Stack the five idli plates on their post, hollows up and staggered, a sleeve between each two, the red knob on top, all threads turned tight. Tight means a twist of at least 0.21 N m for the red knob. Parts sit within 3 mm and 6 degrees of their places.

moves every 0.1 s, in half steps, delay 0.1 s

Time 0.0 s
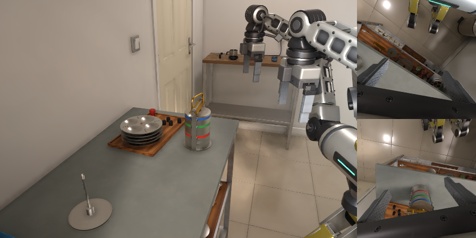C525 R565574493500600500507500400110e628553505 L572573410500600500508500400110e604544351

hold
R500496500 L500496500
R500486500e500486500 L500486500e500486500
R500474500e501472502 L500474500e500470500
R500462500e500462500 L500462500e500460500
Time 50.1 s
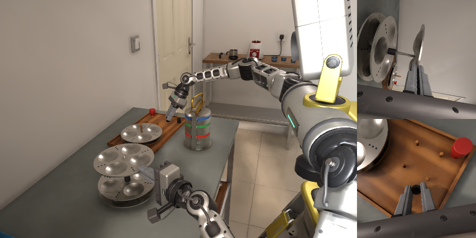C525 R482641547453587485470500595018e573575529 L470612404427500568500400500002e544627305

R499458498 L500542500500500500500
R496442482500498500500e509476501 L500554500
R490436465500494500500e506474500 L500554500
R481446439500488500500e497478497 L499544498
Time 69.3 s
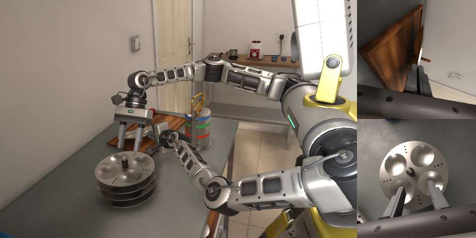C525 R456611436479586454409500542047e531564494 L466631491443527578484404522002e526618382

R488506599498536501500
R490508601498536501500
R491508603500538500500
R491508603500536500500
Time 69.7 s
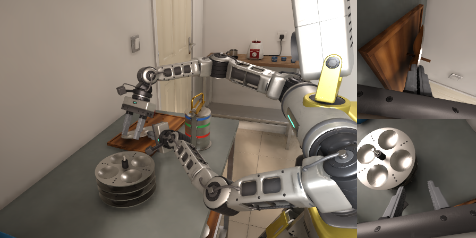C525 R454612456468586461423500564047e539565506 L466631491443527578484404522002e526618382

R493508604500536500500
R495510603501538502500
R497512602499536503500
R500514604498536501500e535498528
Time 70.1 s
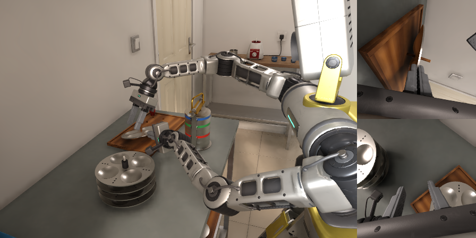C525 R453615479457585471443500582047e547566514 L466631491443527578484404522002e526618382

R502514605500538500500
R504512602501536502500
R505516602501536502500
R506518604501536502500
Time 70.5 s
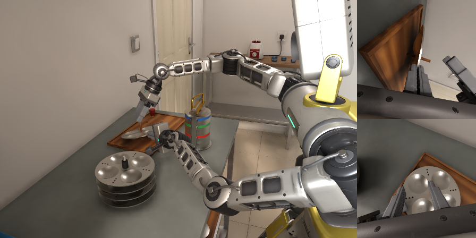C525 R454618503450585484469500595047e553566519 L466631491443527578484404522002e526618382

R508516603501536502500
R509516600500538500500
R510516592500534500500
R507512557501520502500 Le495494498
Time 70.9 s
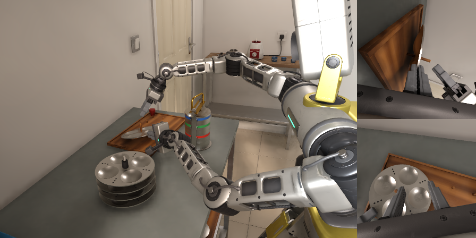C525 R456622525447584498496500600047e557568522 L466631491443527578484404522002e526618382

Le488488496
R499500504500502500500 L499498498e485486494
R504504537500514500500 L499490498506500504500e496502493
R511512575500530500500 L501480497514500510500e511520494
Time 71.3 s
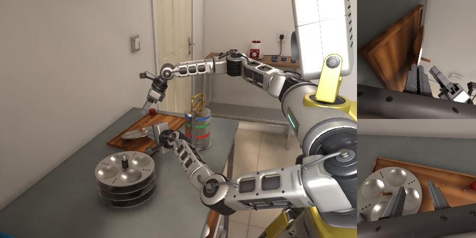C525 R456623530446584502504500600047e558569522 L466630491443525578485403521002e524616381

R513516593501536502500 L501474497519500512500
R513516593501536502500 L501470497522500514500
R512516591503536501500 L501470497522500516500
R511514587503536501500 L501470497520498516500
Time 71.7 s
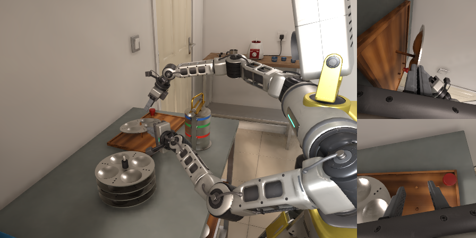C525 R459626551448584517531500595047e557571522 L466624490441507581495400506002e530623381

R511512581501536502500 L500466487512498511500
R511510570501532502500 L500460475
R506504542503518501500 L511450458499494498500
R501500515502506499500 L525444445496490495500
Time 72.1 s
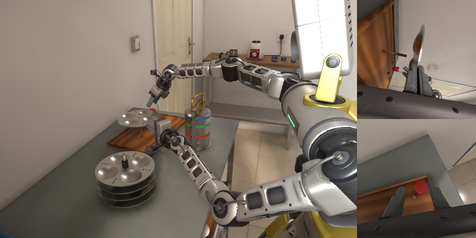C525 R461628565452583529551500586047e553573520 L467615484439501579499400501002e529625375

L527450425495490498500
R499500498500500500500 L515462408497494499500e486518422
L505470399500496500500e492518414
L502474396501496502500e492510410
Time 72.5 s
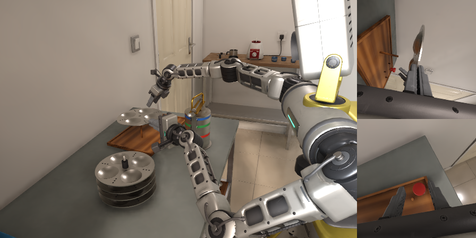C525 R461628566452583529552500586047e552574519 L471606465435505576497400503002e525628358

L500476396
L498480395503498501500
L497484393503496501500
L497488393503496501500
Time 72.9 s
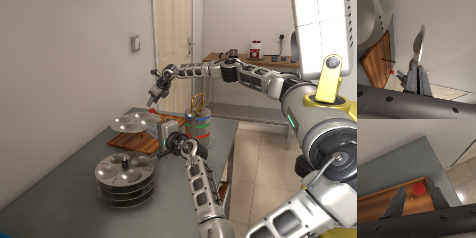C525 R461628566452583529552500586047e552574519 L472602442433503574497400502002e525628337

L495492394503496503500
L495496394503496503500
L493502394503496503500
L494508396503494501500
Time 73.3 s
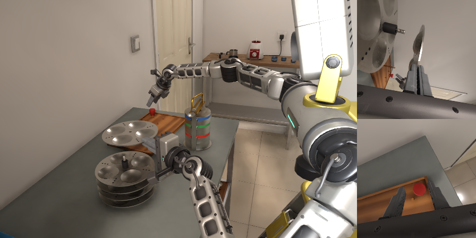C525 R461628566452583529551500586047e552574519 L471601419431501572499400500002e532625315

L493516413501494502500
L496520438501494502500
L496514465
hold
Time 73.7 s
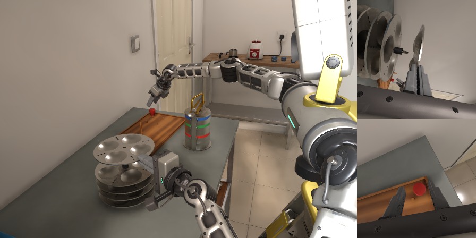C525 R461628566452583529552500586047e552574519 L470604404428500570500400500002e541623303

hold
hold
R501518504 L496516501
R500538506 L494530500501498502500
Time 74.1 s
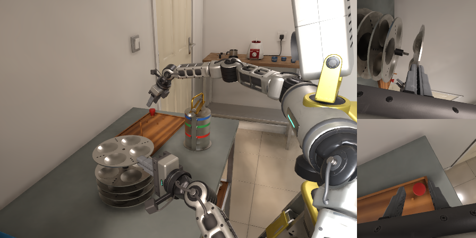C525 R461630566452583529552499586047e552574519 L470606404428500570500400500002e541624304

R498546505 L496528499
R498538501 L500516500
R500522500 L500510500
R500508500500500500460 L499510503
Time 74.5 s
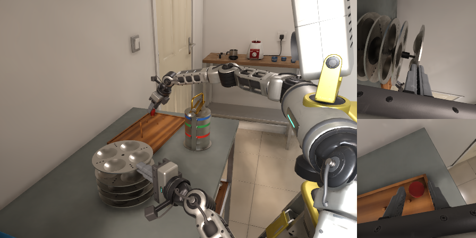C525 R461638567452583529551500586047e550579518 L469610404428499569501400499002e544627305

R500502500500500500460 L499512503
R500500500500500500460 L500514500
R500500500500500500490
R500500500500500500490
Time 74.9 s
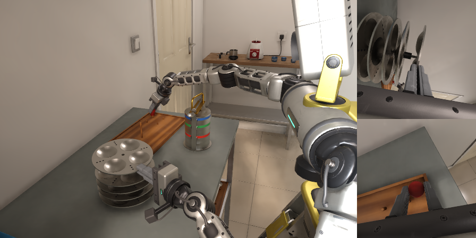C525 R461638567452583529551500586031e550579518 L469611404428498569502400499003e545629306

R500500500500500500490
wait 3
L500496500
L500486500
L500480500
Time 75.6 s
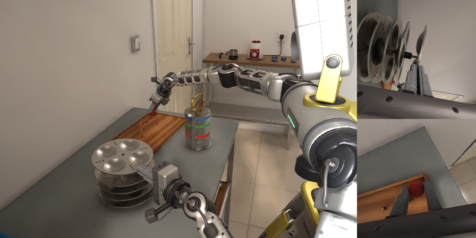C525 R461638567452583529551499586031e550579518 L469611404428499569501400499002e544627305

L500478500
L500484500
hold
hold
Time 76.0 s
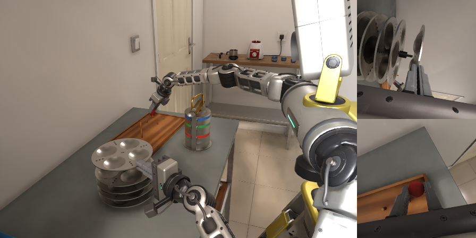C525 R461638567452583529551500586031e550579518 L469607404428500569500400500002e542625304

hold
hold
L503504497
L505508496
L503512497
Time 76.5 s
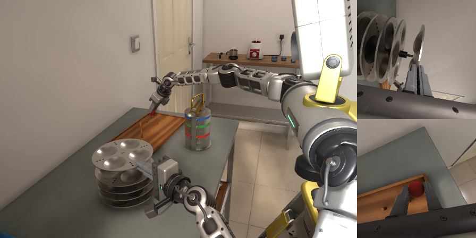C525 R461638567452583529551499586031e550579518 L470608404428500569500400500002e543626304

L502512499
L499510503
L497510503
L498510501
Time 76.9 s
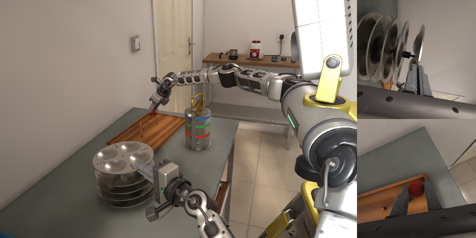C525 R461638567452583529551499586031e550579518 L470611404428500569500400500002e544627305

L500508500
L500504500
hold
hold
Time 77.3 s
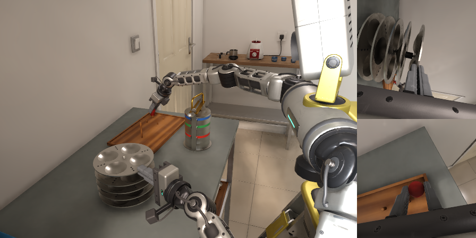C525 R461638567452583529551499586031e550579518 L470612404428500569500400500002e545628305

R500480500 L500508500
R499458498 L500514500
R499442484500494500500e518462509 L500510500
R496436463500486500500e522456514 L500504500500500500515
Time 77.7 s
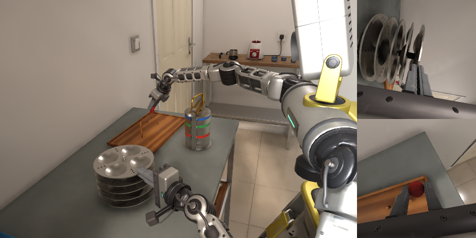C525 R461630565452583528550499587031e552574519 L470614404428499569500400500002e546629305

R495450442498480501500
R494470426498474501500
R492480414500468500500
R491482406500466500500
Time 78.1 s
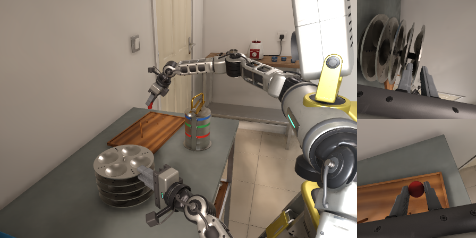C525 R459622549447583518532500595031e558568523 L470614404428500569500400500017e546629305

R491482400500466500500
R492480397500464500500
R494482396500464500500
R494482396498464501500e497486497
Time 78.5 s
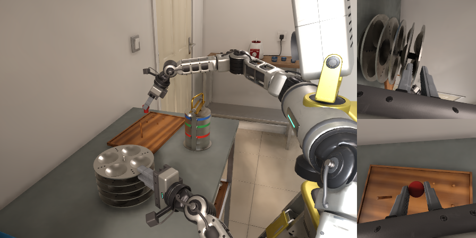C525 R458618527444583504506499600031e561567524 L470614404428500569500400500017e546629305

R495482394497462499500
R497482393499462498500
R496482396500464500500
R496482398500464500500
